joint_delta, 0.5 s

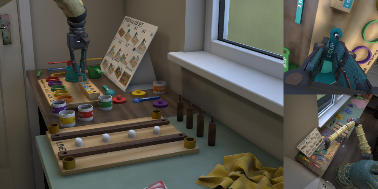R joints 128 39 50 112 -66 -68 -23, 683 -160 91, 0 1 -100, -99 16 1, 18. Torso joints 503. Base. Camera 89 -1734 497, 47 83 -30, 87 -50 0

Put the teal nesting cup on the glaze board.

R498500497502497506501493 B500500500
